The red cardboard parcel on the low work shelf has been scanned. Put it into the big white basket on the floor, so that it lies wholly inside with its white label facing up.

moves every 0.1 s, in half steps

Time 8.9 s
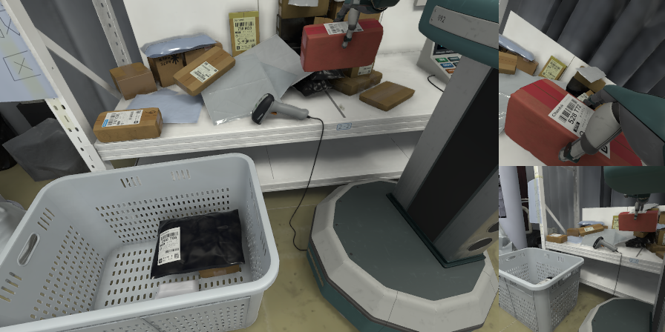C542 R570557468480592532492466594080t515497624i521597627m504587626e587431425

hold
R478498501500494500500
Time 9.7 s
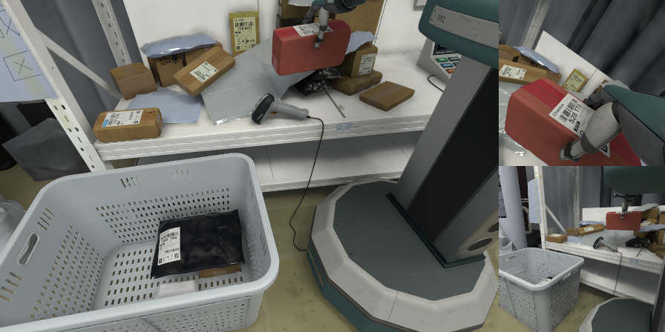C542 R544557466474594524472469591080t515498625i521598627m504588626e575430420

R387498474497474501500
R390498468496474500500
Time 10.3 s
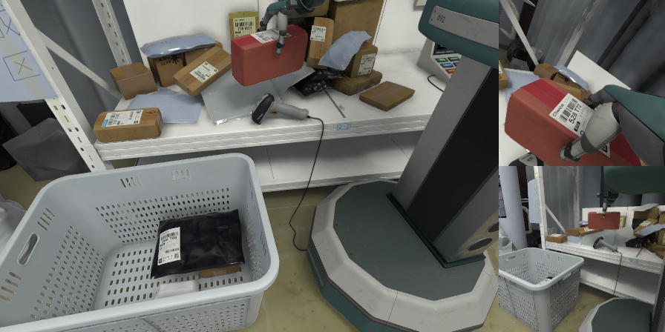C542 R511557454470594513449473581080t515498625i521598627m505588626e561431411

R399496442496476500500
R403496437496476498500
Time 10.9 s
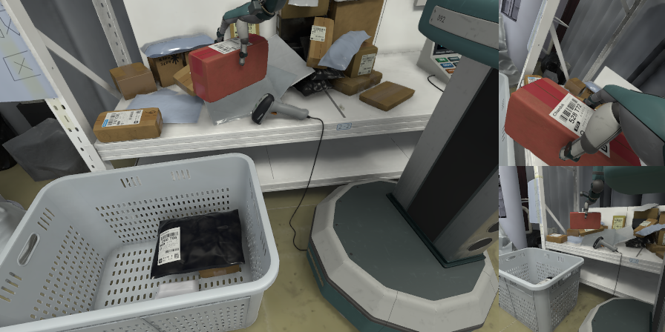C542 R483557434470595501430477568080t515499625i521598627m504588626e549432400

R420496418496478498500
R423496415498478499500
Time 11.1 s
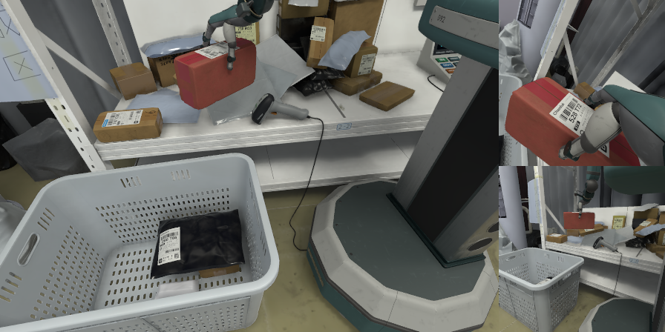C542 R474557425471596498425478562080t516499625i520599626m504588626e546433396

R427498412498478499500
R431504407496480498500
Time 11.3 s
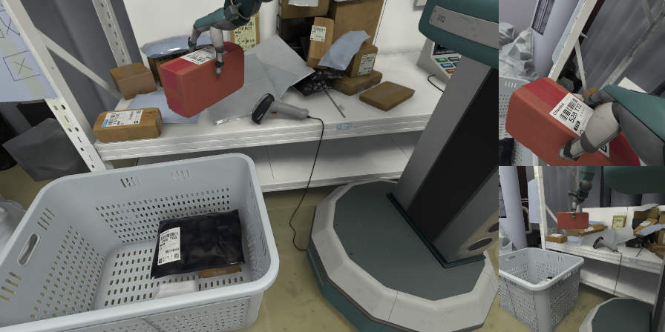C542 R467557416472596495420479556080t516499625i520599626m504588626e543434392

R436510405496480498500t499521501
R441518405496480498500
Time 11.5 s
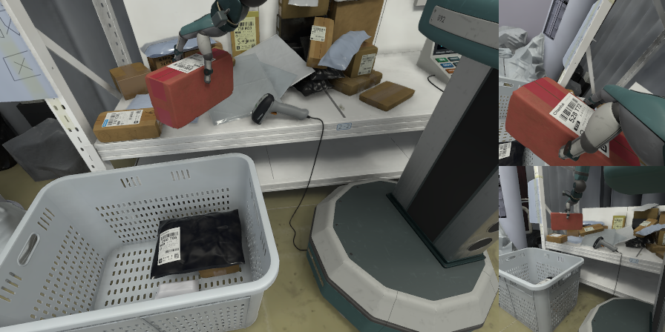C542 R461558407473596492416480551080t516499625i520599626m504589626e540435388

R445528405496480498500
R451540407498482499500
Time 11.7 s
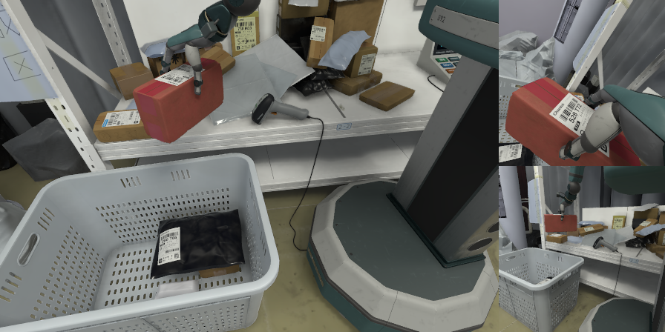C542 R455562397474596490413482545080t515499625i520599626m504589626e536438383

R456552409498484499500
R464564417498484499500
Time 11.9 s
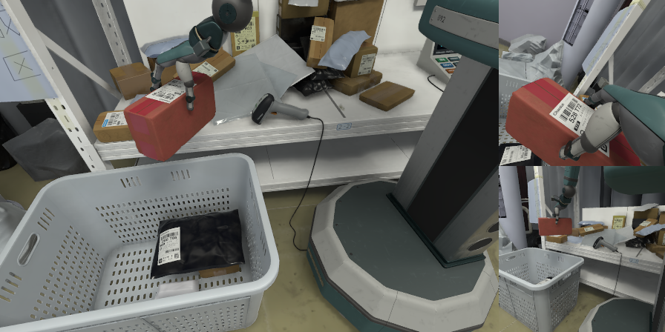C542 R451568388476596487410482540080t515499625i520599626m504589626e532443380

R469574426499486497500
R477586438498488499500
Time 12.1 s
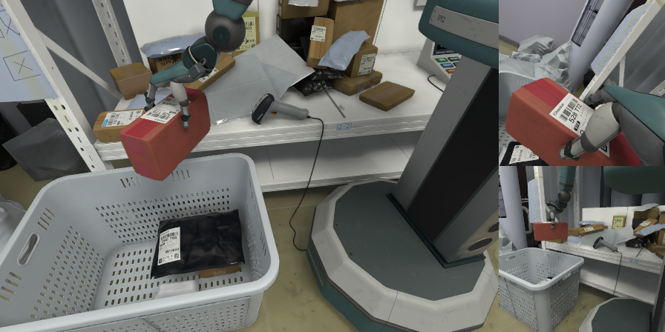C542 R448576380477596486408484535080t515499625i520599626m504589626e527450376

R482594446498492499500
R487602455498492499500
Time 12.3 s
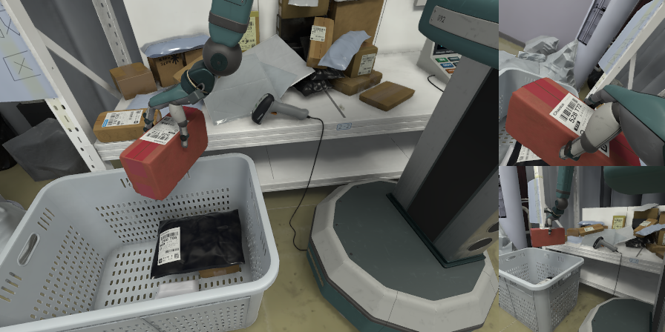C542 R446587375478596485407484533080t515499625i520599626m504589626e523459374

R491604466500494500500
R495606476
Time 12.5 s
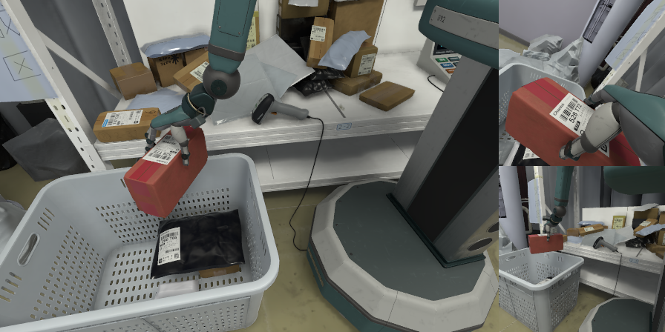C542 R445598372479596484406484531080t515499625i520599626m504589626e519469372

R497604486499498502500
R499598493
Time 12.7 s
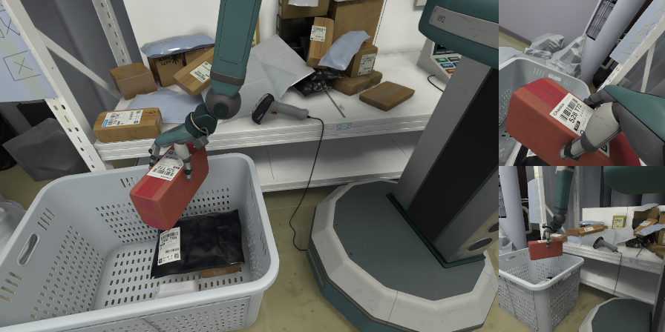C542 R445609370479596484406484530080t515499625i520599626m504589626e517479371

R499588497500500500500
R500570500
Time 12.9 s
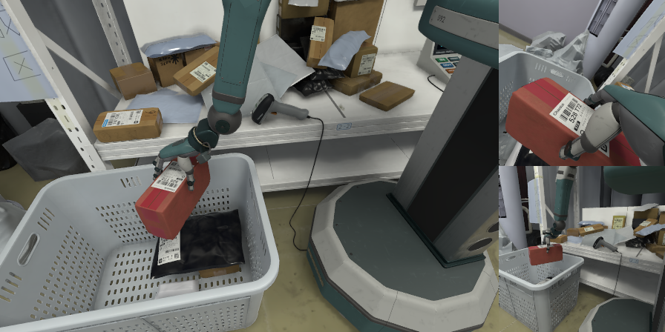C542 R445618370479596484406485530080t515499625i520599626m504589626e516489371

R502552501
R502526501
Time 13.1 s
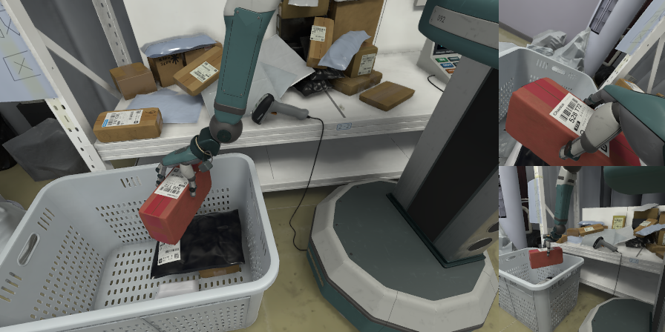C542 R445623370479596484406485530080t515499625i520599626m504589626e516495371

R501508503
hold
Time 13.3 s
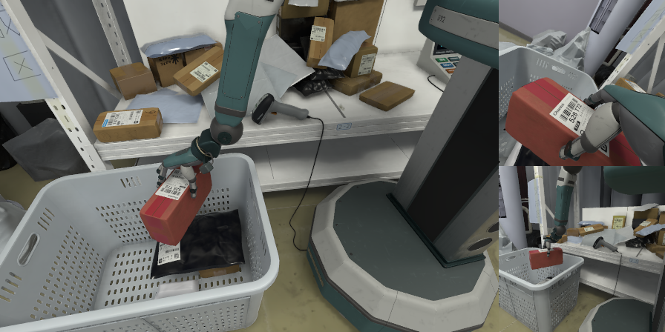C542 R445623370479596484406484530080t515499625i520599626m504589626e517496371

hold
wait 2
R500500500
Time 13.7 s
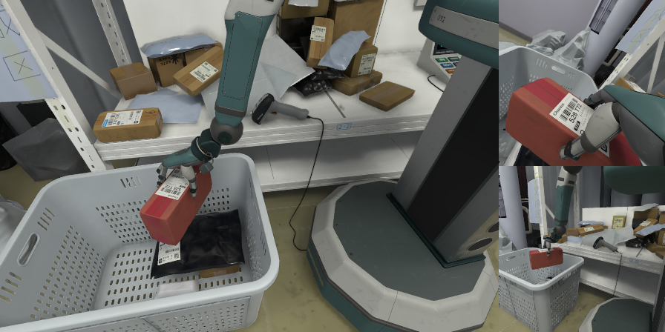C542 R445623370479596484406484530080t515499625i520599626m504589626e517496371

R500508500e500510500
R500522500e500522500
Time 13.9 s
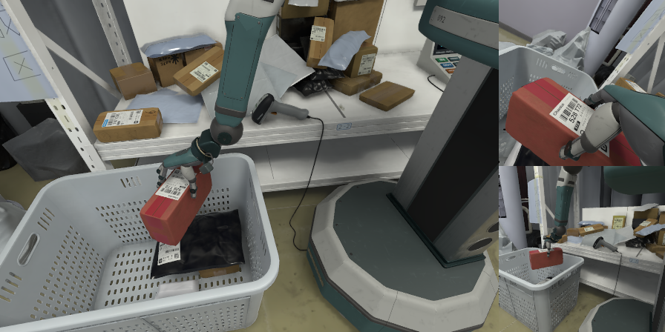C542 R445624370479596484406484530080t515499625i520599626m504589626e517497371

R500534500e500534500
R501544498e500544500
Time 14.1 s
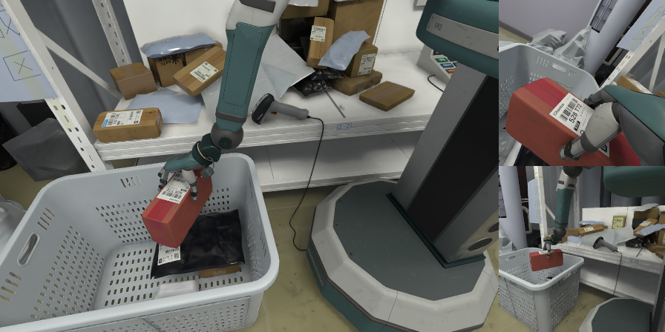C542 R445628370479596484406484530080t515499625i520599626m504589626e517501371

R500548500e500550500
R502548501e500548500
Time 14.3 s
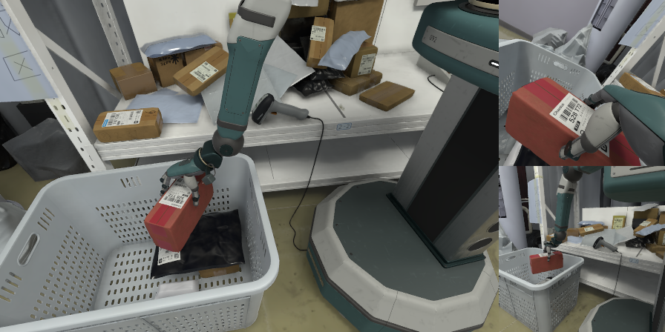C542 R445633370479596484406484530080t515499625i520599626m504589626e517506371

R502546501e500546500
R500544500e500544500
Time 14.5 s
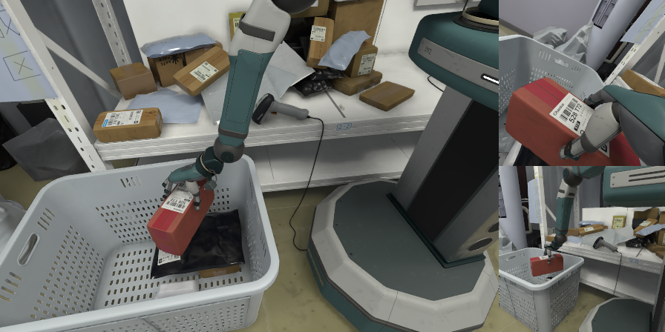C542 R445638370479596484406484530080t515499625i520599626m504589626e517511371

R500542500e500544500
R500534500e499534502
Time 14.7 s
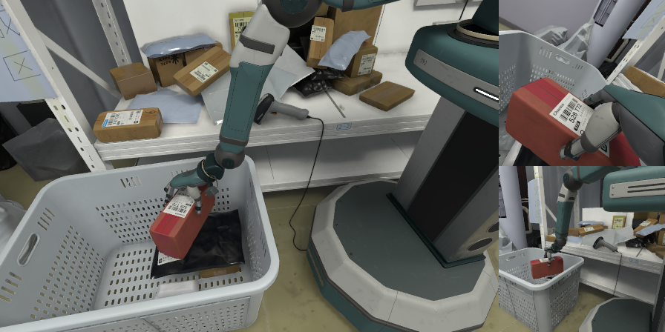C542 R445643370479596484406484530080t515499625i520599626m504589626e517516371

R500538500e500540500
R500540500t499521500i501495501m500490499e500540500
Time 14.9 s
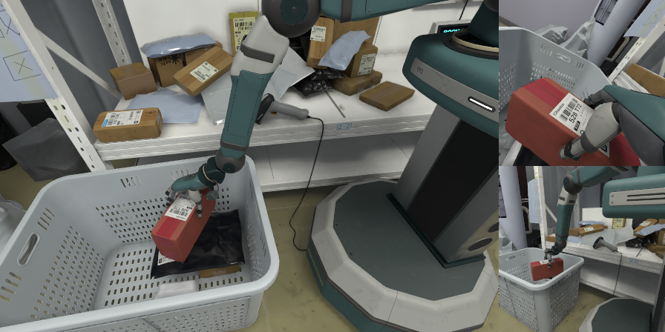C542 R445647370479596484406484530080t515499625i520599626m504589626e517520371

R500538500e500538500
R500534500e500536500
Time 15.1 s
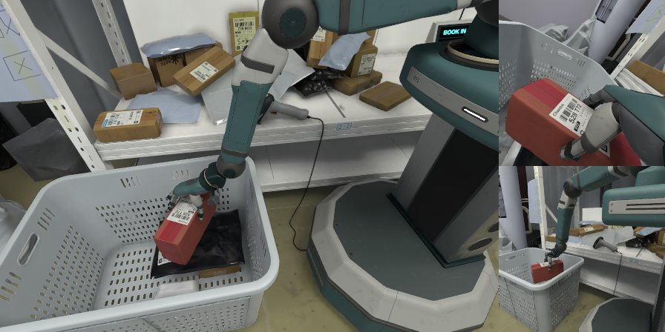C542 R445652370479596484406484530080t514499625i521599626m504588626e517524371

R500532500e500532500
R500532500e500532500
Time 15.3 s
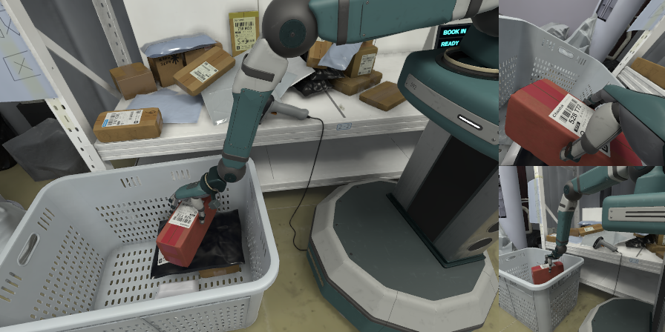C542 R445655370479596484406484530080t514498625i521599626m504588626e517528371

R500532500e499532502
R500536500t502523501i499496501e500536500
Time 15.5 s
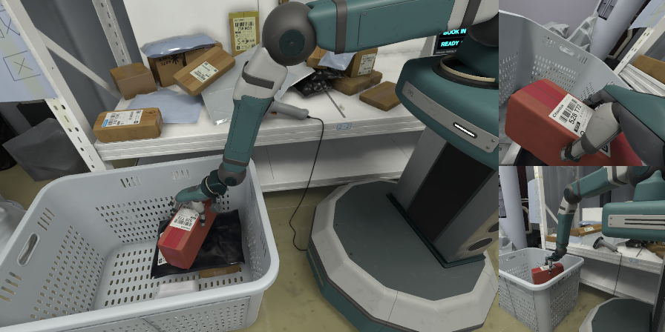C542 R445659370479596484406484530080t514498624i521599626m504588626e517532371

R500536500e500536500
R500534500e500534500
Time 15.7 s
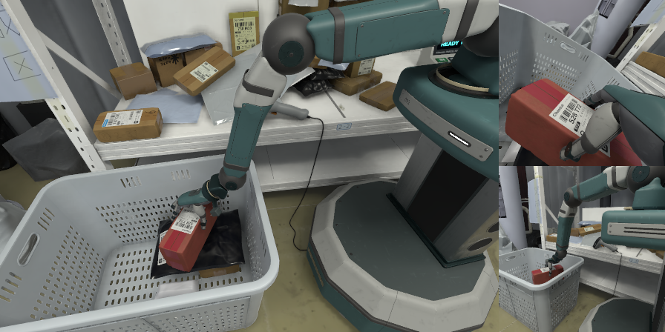C542 R445663370479596484406484530080t514499625i521599626m504588626e517536371

R502528501e498526499
R502516501e498516499
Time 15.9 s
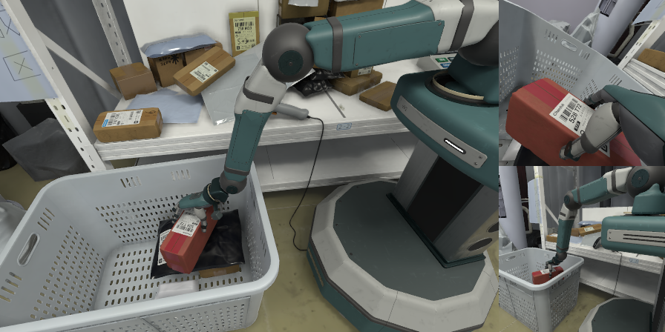C542 R445666370479596484406484530080t515499625i521599626m504589626e517539371

R500504500
hold
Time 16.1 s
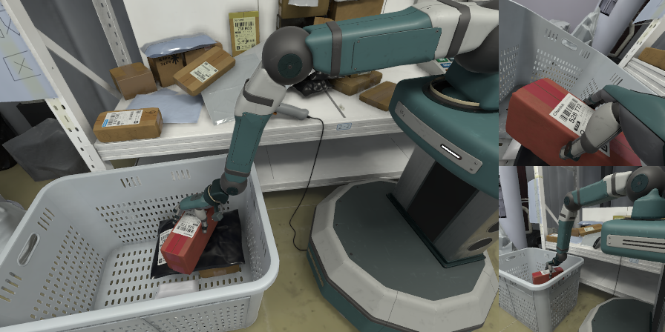C542 R445667370479596484406484530080t515499625i521599626m504589626e517540371

hold
hold
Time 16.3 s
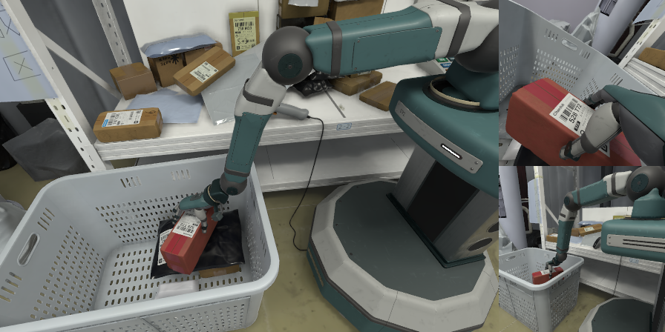C542 R445667370479596484406484530080t515499625i521599626m504589626e517540371

hold
R500500500
R500506500
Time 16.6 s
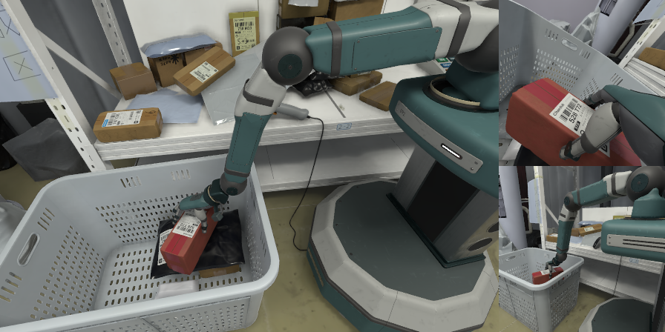C542 R445667370479596484406484530080t515499625i521599626m504589626e517540371

R500510500
R502510501
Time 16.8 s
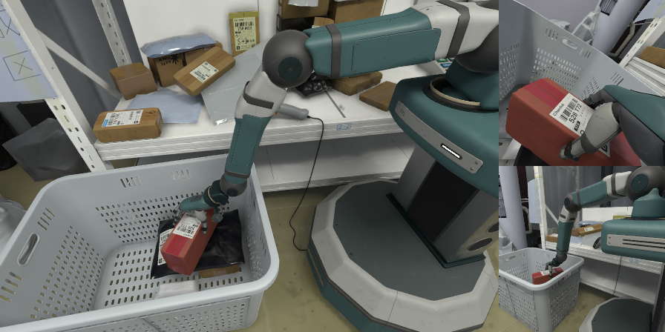C542 R445669370479596484406484530080t515499625i521599626m504589626e517541371

R502510501
R500510500
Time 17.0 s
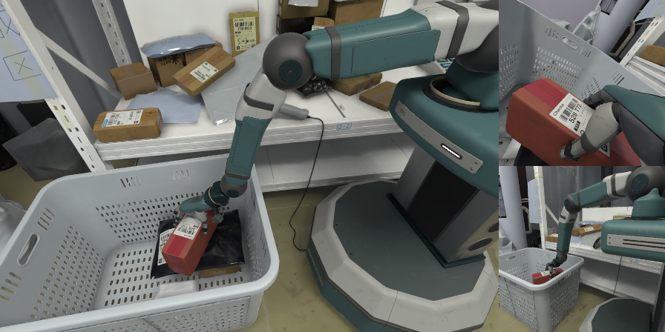C542 R445670370479596484406484530080t515499625i521599626m504589626e517542371

R500510500
R500510500
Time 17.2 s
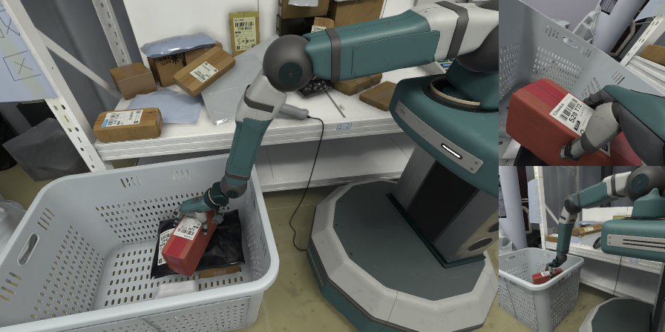C542 R445670370479596484406484530080t515499625i521599626m504589626e517543371

R500498500
hold
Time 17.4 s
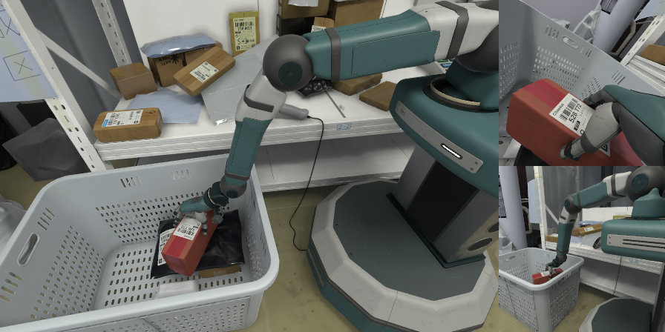C542 R445670370479596484406485530080t515499625i521599626m504589626e517543371

hold
hold
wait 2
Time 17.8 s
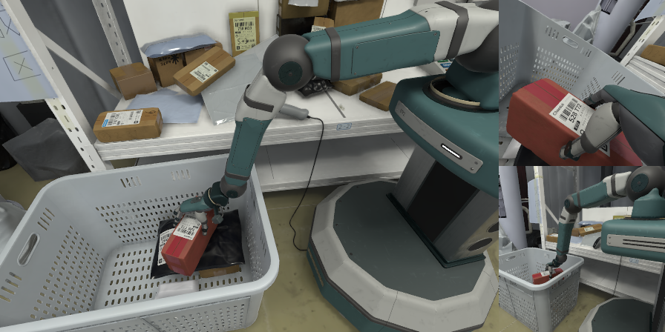C542 R445670370479596484406484530080t515499625i521600626m504589626e517543371

Rt500513501i500497501m501494500
Rt500502500i500499500m500499500
Rt500498500i500502499m500502500
Rt500497500m500504500
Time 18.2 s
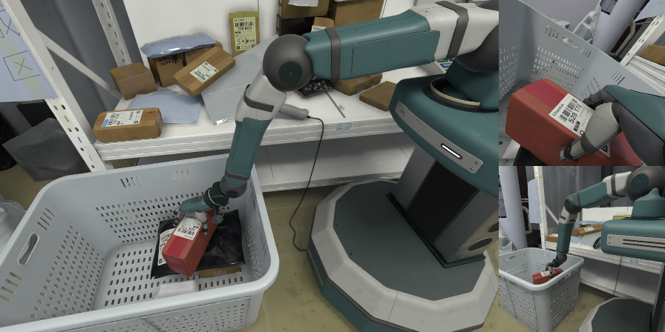C542 R445670370479596484406484530083t515497624i521599626m504589626e517543371

Rt500494499i500503499m500512499
Rt500492498i500505498m500516499
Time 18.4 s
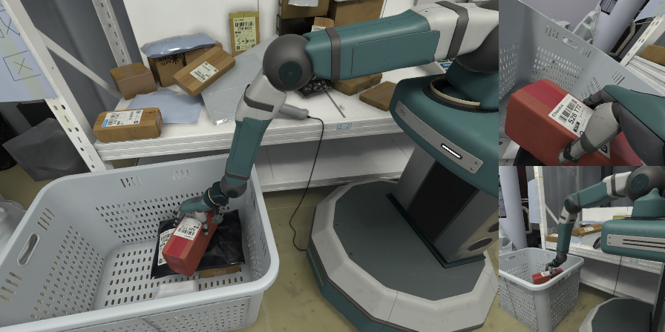C542 R445670370479596484406484530088t515494624i521599626m504594626e517543371

Rt501492498i501507498m500512499
Rt500496499i501508497
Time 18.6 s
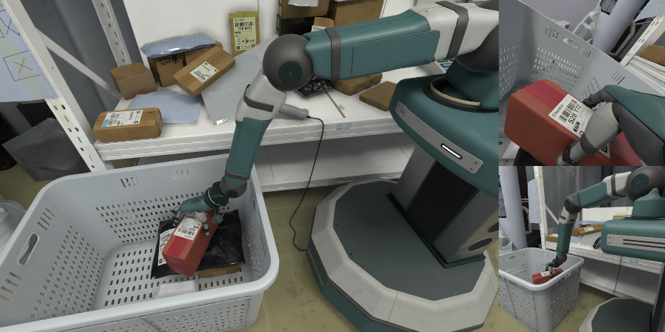C542 R445670370479596484406484530096t515489623i521601626m504605625e517543371

Rt500499500
Ri500502499
hold
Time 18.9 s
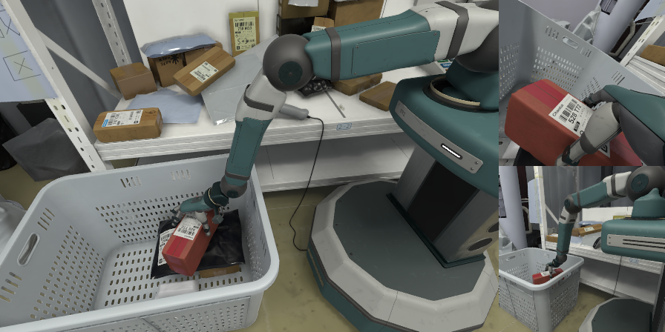C542 R445670370479596484406484530096t515487623i521603625m504606625e517543371

hold
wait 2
R500494500i500504499
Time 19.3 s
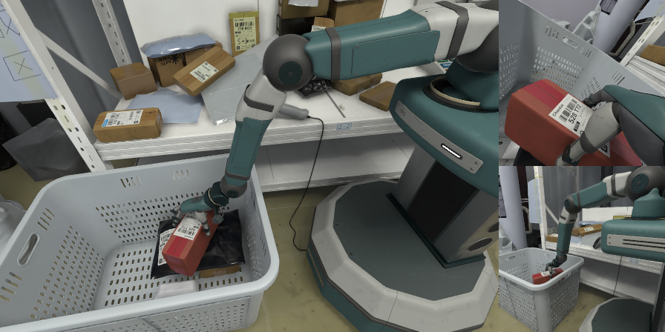C542 R445670370479596484406484530096t515488623i521602625m504606625e517543371

R502478501
R503458499
